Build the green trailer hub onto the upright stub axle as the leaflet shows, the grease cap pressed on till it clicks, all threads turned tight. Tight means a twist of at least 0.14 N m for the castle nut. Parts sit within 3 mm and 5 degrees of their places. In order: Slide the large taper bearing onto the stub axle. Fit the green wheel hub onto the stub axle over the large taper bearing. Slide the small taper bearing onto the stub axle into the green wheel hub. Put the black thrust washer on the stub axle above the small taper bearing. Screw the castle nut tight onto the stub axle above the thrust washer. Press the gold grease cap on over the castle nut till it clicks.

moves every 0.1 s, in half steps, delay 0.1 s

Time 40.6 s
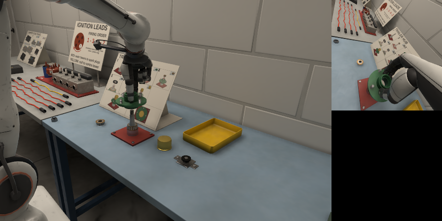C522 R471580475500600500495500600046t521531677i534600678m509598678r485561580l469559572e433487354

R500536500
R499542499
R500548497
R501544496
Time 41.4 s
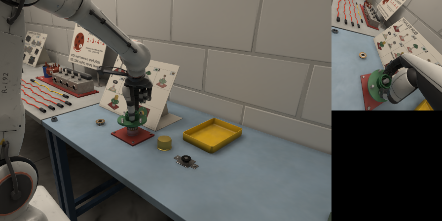C522 R471600476500600500495500600046t521531677i534600678m509598678r485561580l469559572e437489361

R500504497
R501498499
R500496497
hold
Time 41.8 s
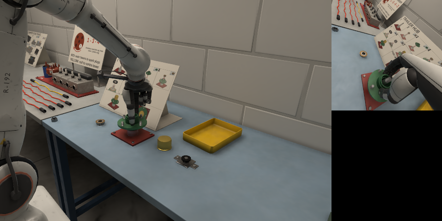C522 R471603476500600500495500600046t521531677i534599678m509598678r485561580l469559572e437489362

hold
R500498497t501516497i499491498m500492498
Rt501500500i500499500m500499500
R500496497t500499500i500501500m500501500
Rt500499500i500502500m500502500
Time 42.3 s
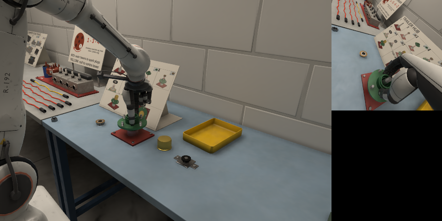C522 R471603476500600500495500600048t521530677i534600678m509598678r485561580l469559572e437489362

Rt500499500i500503500m500503500
R500496497t500499500i500503500m500503500
R500486497t500495500i500506500m500508500r500497504l501498503
R500470497t500496500r501496505l500498504
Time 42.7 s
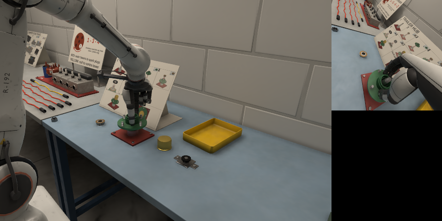C522 R471602476500600500495500600054t521527677i534603678m509601678r485561580l469559572e437489362

R499446496t500498500r500497509l501497508
R500430497r500499506l500499505
R499436499t500501500
R500458497r500500503l501500502
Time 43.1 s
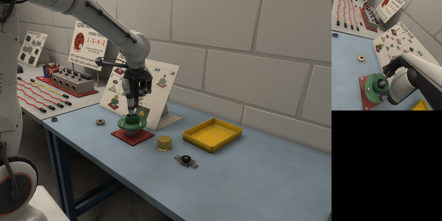C522 R471590476500600501495499600062t521524677i534608678m509608678r486557589l469556580e435488358

R500480497r500500503l501500502
Rr500500503l501500502
Rr500500503l500500502
R500498497
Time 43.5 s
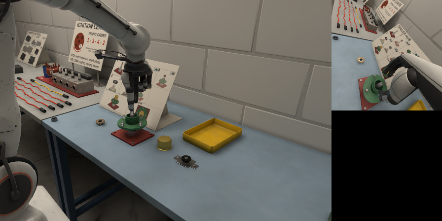C522 R471586476500600500495500600062t521525677i534608678m509608678r486557592l469556582e434488356

Ri499500500l501500502
Rt500496501i498506502m499494497l501500501
Rt500484502i495518503m498475482
Rt500471501i492531500m499457454
Rt500467498i491528498m500464441l500499500
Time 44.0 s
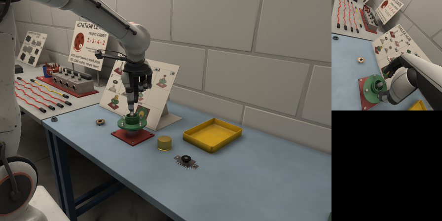C522 R471586476500600500495500600066t521519678i532616680m508598673r486557594l470556584e434488356

Rt500475496i492521495m502481454
Rt500488497m501496478
Rm501498491
Ri500502500m500501493
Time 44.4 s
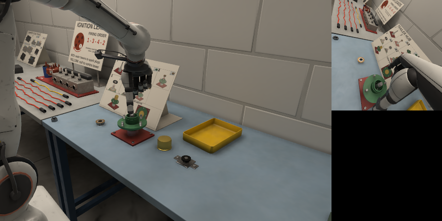C522 R471586476500600500495500600097t521485676i522647676m509561612r486557594l469555584e434488356

Rm500501495
hold
hold
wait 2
R497500500t500505501i499488502
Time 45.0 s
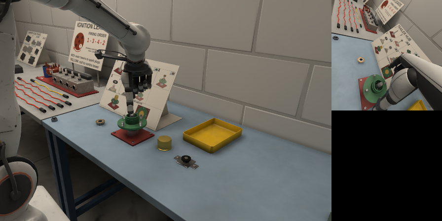C522 R471586476500600500495500600099t521485675i522649676m509562606r486557594l469555584e434488356

R494500503500498500500t500510501i499483502
R489502506500496500500t500513501i500484501
R484504507501496499500t500513500i500489500
R479508510501494499500t500512500i500489500
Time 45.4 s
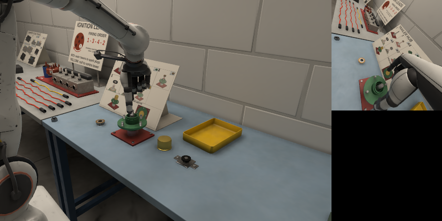C522 R469587477500600500493500600078t521497677i521630678m509562606r486557594l469555584e435488357

R472510514500492500500t500512500i500488500
R467512518500490500500t500512500i500489500
R465514521500490500500t500511500i500489494
R462514521501490501500t500510500i500488487
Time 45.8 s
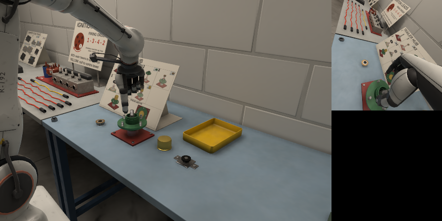C522 R463590481501600500486500599056t521512677i521616678m509562606r486557594l469555584e435488360

R462512521501488501500t500509495i502488480
R462514521501488501500t500510489i502490485
R463514523501490501500t501509485i502497492
R462514521500490500500t500504490i501497498
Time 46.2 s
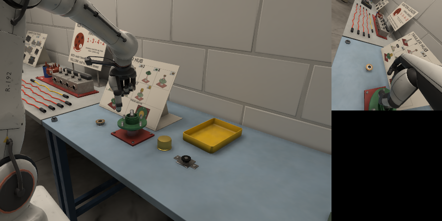C522 R454594486500600500478500597035t522525669i523600658m509562606r486557594l469555584e435490365

R462514521501488499500t501505489
R462516521501488501500t501505492
R465516521501490501500
R465516521501490501500t501503498
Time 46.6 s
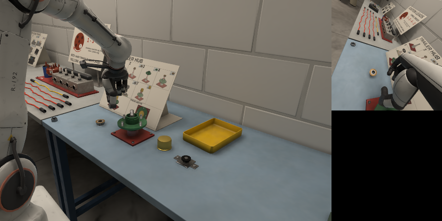C522 R446597492501600499469501595027t523532656i524598657m509562606r486557594l469555584e435492370

R465518518501490501500t500499502i500498499m500500499
R465520518501488501500t500502502i501496498m500500497r500500498l501501498
R467522518503490500500t500502500i499500500m500499500r500500501l501500500
R473522515501490501500t501505498i500499500m500500499r500500499
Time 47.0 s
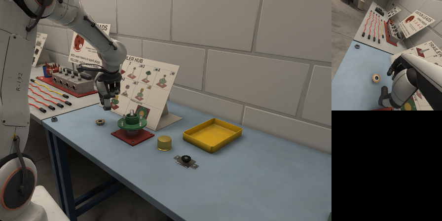C522 R438602497501600499461501592024t523534656i524596655m509562604r486557593l470556583e434494376

R476520513501492501500t501506497i500497500m500500496r500501496l500500497
R483520508501494501500t500499499i500502500m500500501r500500501l500500501
R487518504500494500500r500500502
R492516503500494500500r500500503
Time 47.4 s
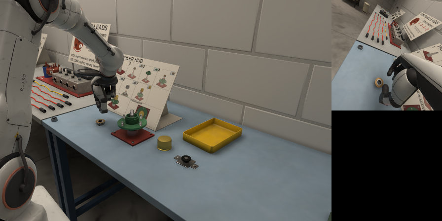C522 R433607500500600499456501590020t524537654i524596656m509561603r486557592l470555583e434497381

R496512501503496500500
R499508499
R499504499
hold
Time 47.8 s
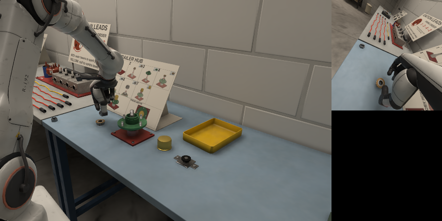C522 R432610500501600500454500589024t523535654i524599656m509561605r486557594l470555585e434498383

R500498497500498500500
hold
R500498497
R499500499
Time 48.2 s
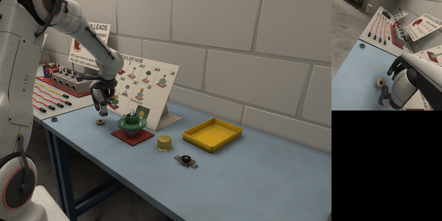C522 R432610500501600500453500588024t523535654i524599656m509561605r486557594l470555585e434498384

R499510501
R501520504
R501530504
R501534501
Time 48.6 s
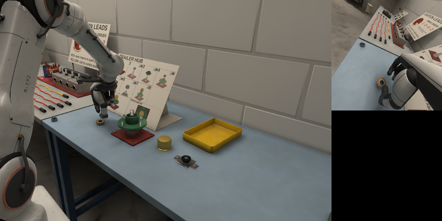C522 R432614501501600500453500588024t523535654i524599656m509561605r486557594l470555585e435499386

R499532499501502501500
R500522497
R500514497500500500500
R500506497
